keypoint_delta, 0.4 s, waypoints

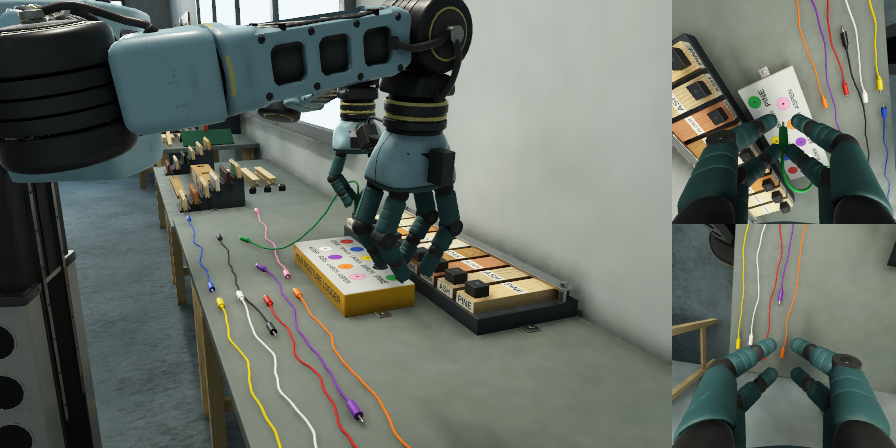R 67 192 550, -5 100 8, 86 0 51, 14, tips 19 -15 131, 19 15 131, -19 15 131, -19 -15 131. L 33 220 966, -1 100 3, -100 -2 7, 13, tips 19 15 131, 19 -15 131, -19 -9 130, -19 9 130. Base. Camera 419, 0 27 96, 100 2 0

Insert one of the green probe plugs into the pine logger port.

R500500499496500499504500503t500500501i500500500m500501500r500499500 L554565449511489571519488563t500500500i500499500m497510496r499490496 B500500500
